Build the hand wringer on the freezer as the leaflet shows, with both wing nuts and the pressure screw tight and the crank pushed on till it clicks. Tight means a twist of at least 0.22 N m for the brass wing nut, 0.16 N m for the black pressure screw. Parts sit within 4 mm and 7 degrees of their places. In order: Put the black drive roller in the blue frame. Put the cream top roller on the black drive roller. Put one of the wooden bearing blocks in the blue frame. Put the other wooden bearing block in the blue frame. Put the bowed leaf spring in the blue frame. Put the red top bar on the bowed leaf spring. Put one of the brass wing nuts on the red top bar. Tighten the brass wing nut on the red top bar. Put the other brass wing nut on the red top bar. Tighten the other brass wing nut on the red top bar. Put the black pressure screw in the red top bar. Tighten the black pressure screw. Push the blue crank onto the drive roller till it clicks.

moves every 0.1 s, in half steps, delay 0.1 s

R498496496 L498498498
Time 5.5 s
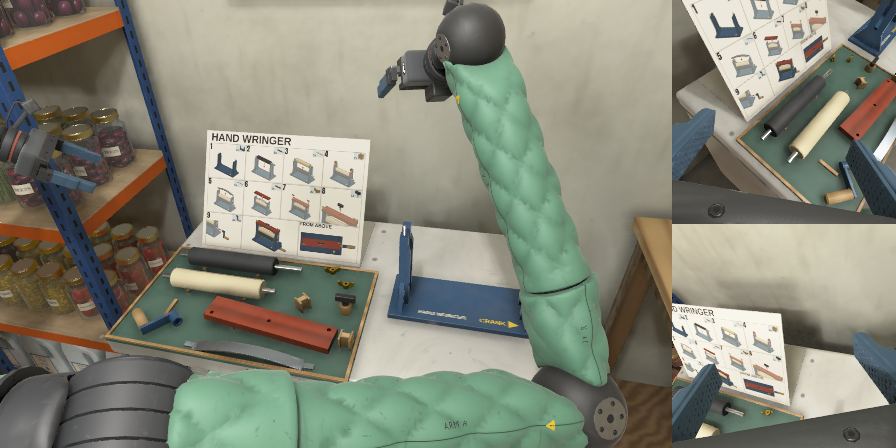C535 R533570454481558579598509518110e571638340 L374607464577559525528504404110e263669404

R498490496 L498492498
R498478498e500480500 L498480496e506484502
R496462498e500462500 L498462496e506466502
R496446496e502448500 L498446496e506452502
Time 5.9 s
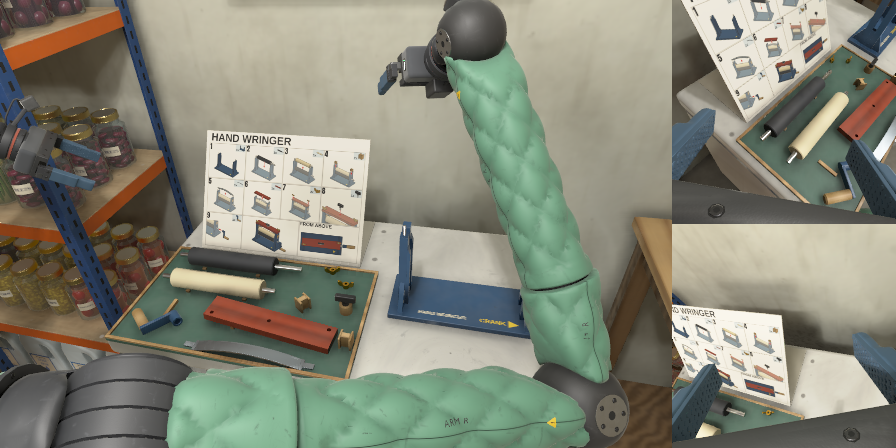C535 R533567454480558579598509518110e571634340 L374603464577559525528504404110e263665404

R496440494e504442498 L498442496e506448506
R498442496e504442500 L498444498e506450506
R498452498e502452500 L498452498e506458502
R498454500e500454500 L498454500e506458502
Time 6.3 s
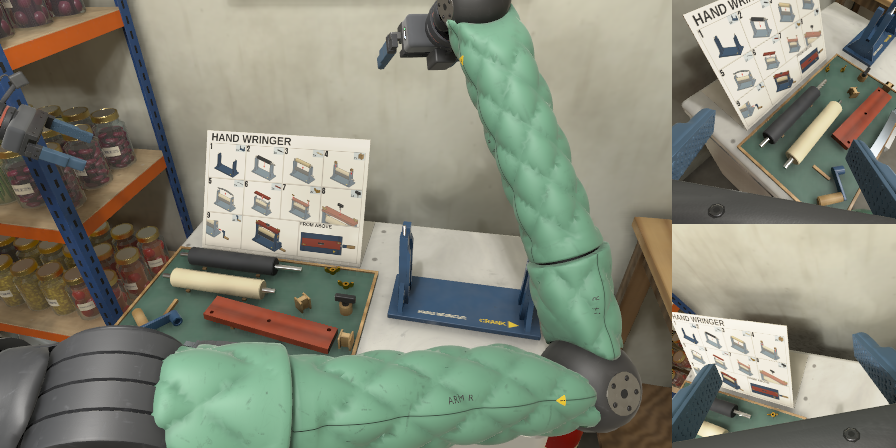C535 R533557454481558579598509518110e572626340 L374593464577559525528504404110e263657405

R498460498e498460500 L498460498e504462498
R498472496e496474500 L496472498e504472496
hold
hold
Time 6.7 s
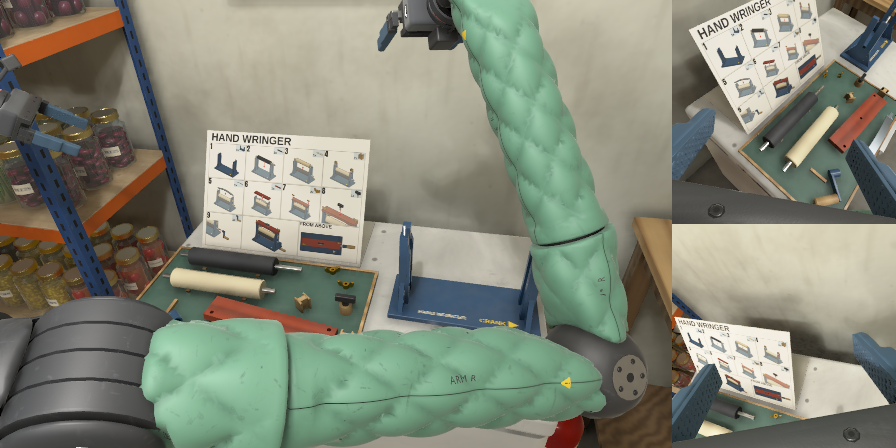C535 R533551454480558579598509518110e571619340 L374587464576559525528504404110e263649404

hold
hold
R496494496 L498496496
B498502500
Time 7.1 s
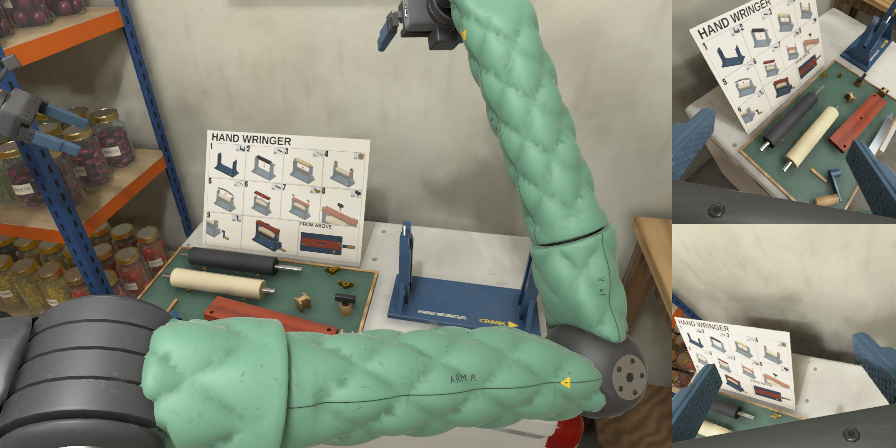C535 R533551454480558579598509518110e571619340 L374587464576559525528504404110e263649404

B491509500
B481520500
B471530500
B463538500
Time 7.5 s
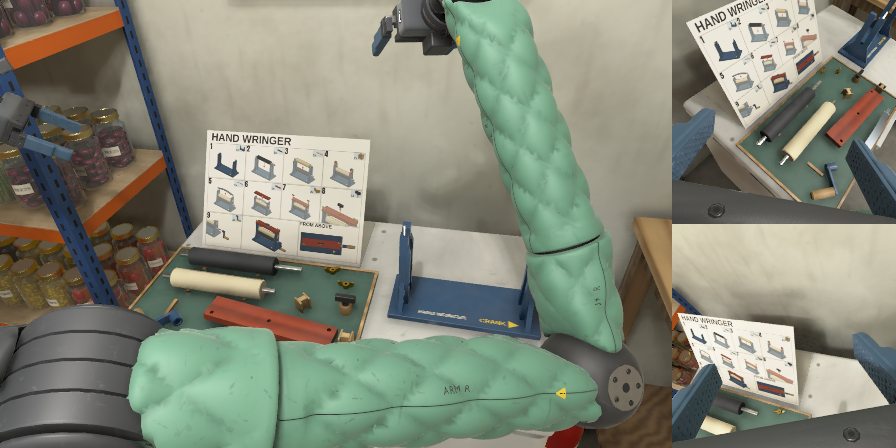C535 R529552449480558579598509518110e568618336 L370588459576560525528504404110e259649399

B458542500
B458543500
B461540500
B468533500
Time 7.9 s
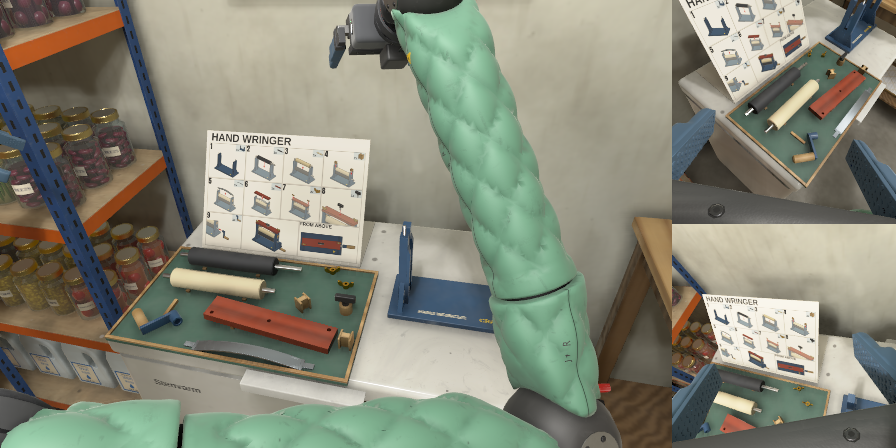C535 R510549427481558579598508518110e549618315 L351586437577559525528505404110e241649378

B477524500
B487513500
hold
hold
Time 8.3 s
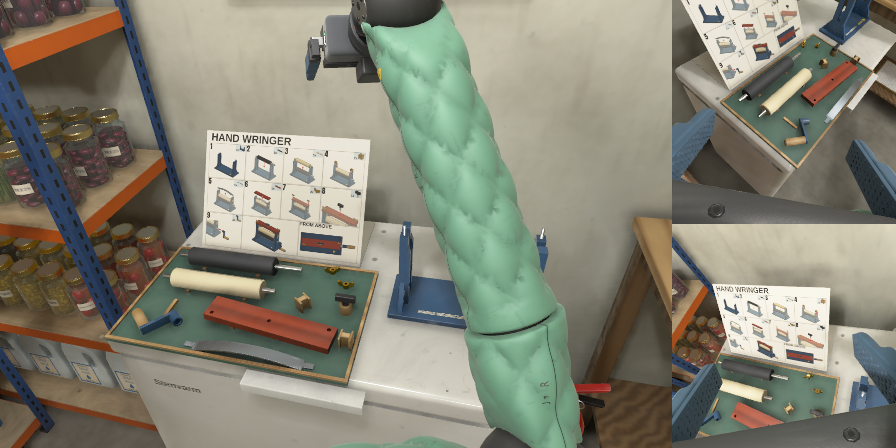C535 R505550421481558579598509518110e544619308 L346587431577559525528504404110e236649372

hold
hold
hold
hold
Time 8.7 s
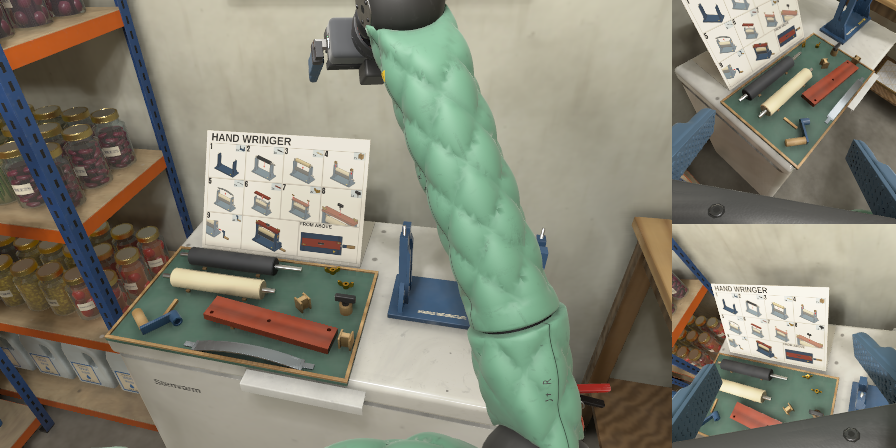C535 R505551422480558579598509518110e544619308 L346587432576559525528504404110e235649371

hold
hold
hold
hold
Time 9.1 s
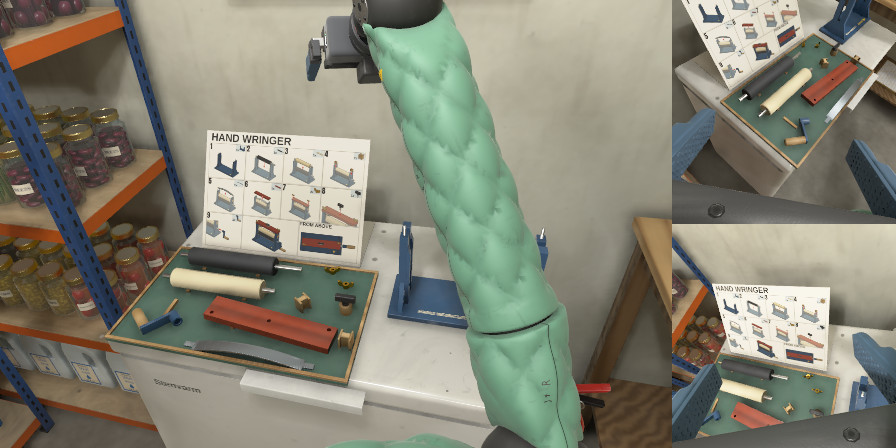C535 R505551421481558579598509518110e544619308 L346587432576559525528504404110e235649371

R484514503498494498500
R471532511496490496494
R457558524494484492500
R448572529493478490489
